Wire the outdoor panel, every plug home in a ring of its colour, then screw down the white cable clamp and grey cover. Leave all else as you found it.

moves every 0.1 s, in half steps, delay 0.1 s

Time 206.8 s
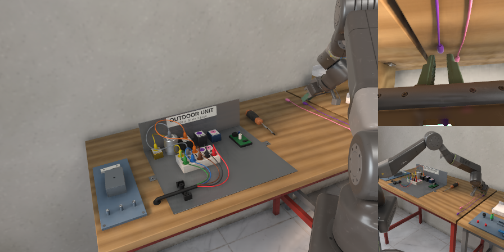C528 R619636546475571566407500464019e605532441

R498518498
R498510498
hold
hold
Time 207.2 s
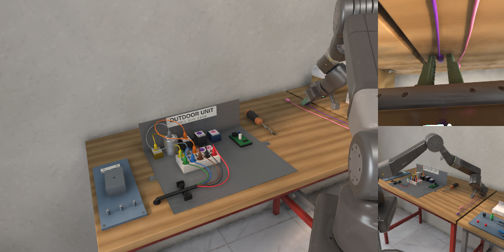C528 R619639546475571566407500464019e605534443

hold
R500500500500500500481
hold
hold
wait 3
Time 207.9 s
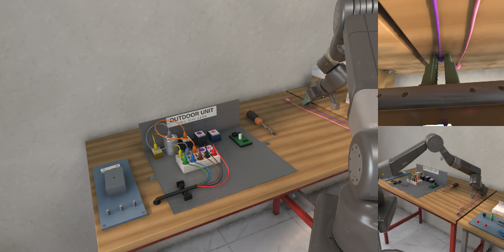C528 R619639546474571566407500464011e606535443

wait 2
R498488498
R499474496500498500500
R498452483503492497500
R498434465504482491500
R497418442506468483500
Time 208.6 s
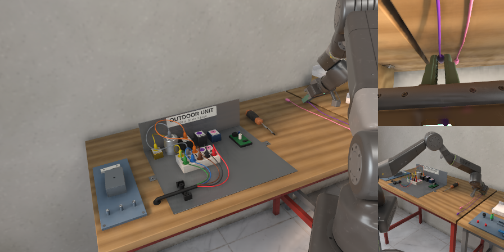C528 R619636545474571566407500463011e605531441

R495410423508458475500
R492406410509452471500
R491404404511448472500
R491404404511446472500
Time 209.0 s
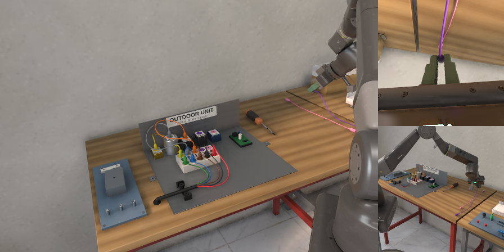C528 R618616530468572562423518439011e605513428

R491406404513444472500
R489406403514444474500
R487410403514444474500
R479424401516444475500
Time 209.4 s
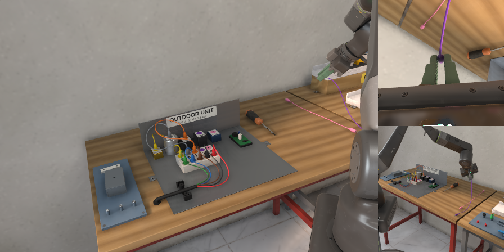C528 R616596509459573554458538417011e603496411

R469442394517444477500
R458464388517444479500
R448480384517444479500
R443490382519444480500
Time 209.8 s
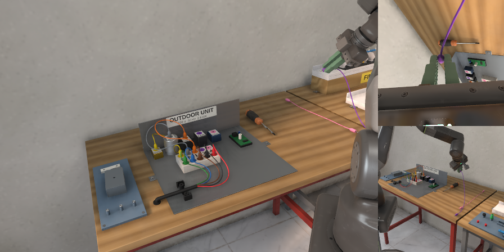C528 R610583487452575546501553415011e599485394

R441494382521444480500
R434496386520444482500
R425496397522444484500
R408500416522444484500
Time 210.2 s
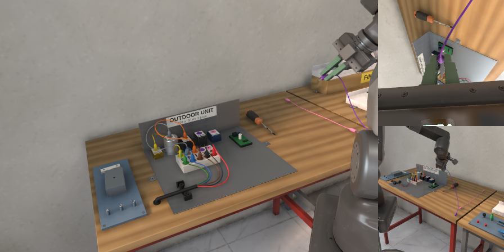C528 R598582463446576537541562433011e592478378

R392504432524442485500
R382506442523442487500
R381504448525444489500
R378504450527446492500
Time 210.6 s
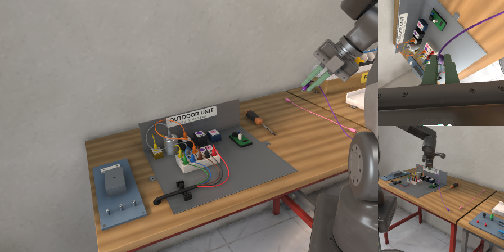C528 R576582447441576527569565467011e584475367

R377506447527446492500
R377506447527444492500
R377506447526444494500
R377504447527444498500
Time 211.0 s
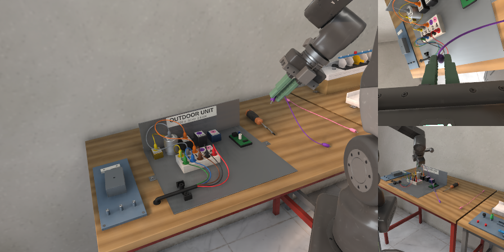C528 R554584438438576518578562505011e580474359

R379506448527444498500
R383510455529446498500
R391514467529446500500
R408528498528446502500
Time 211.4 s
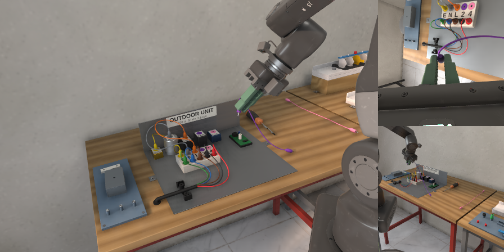C528 R525585426435576506567553553011e577474358

R429542531528446502500
R449556562528446504500
R461564579529446507500
R468568587529446507500
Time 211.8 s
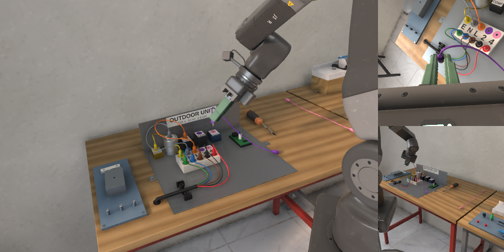C528 R509594431434575495538539584011e566478376

R472568586531448507500
R474568578531448509500
R476568570530448511500
R484566552528452513500
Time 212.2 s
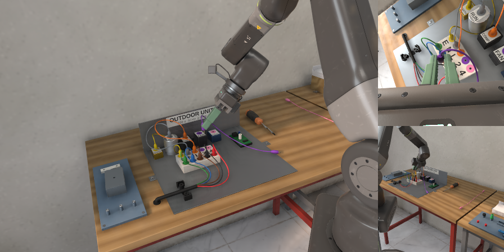C528 R503609449434573484499520598011e556491402

R491562531524458512500
R495552511519470508500
R500542500511482505500
R501528496506492501500
